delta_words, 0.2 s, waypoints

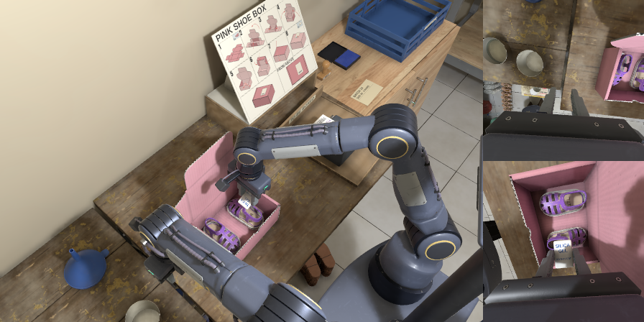R 22 998 609, 0 100 1, -72 0 69, 36. L -149 954 377, 0 100 0, 64 0 77, 30. Base. Camera 1124, 0 81 59, 100 0 0

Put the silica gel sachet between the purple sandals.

R left 27 down 33 near 32 ccw 4 close 5 L right 0 tipaway 0 B500501500
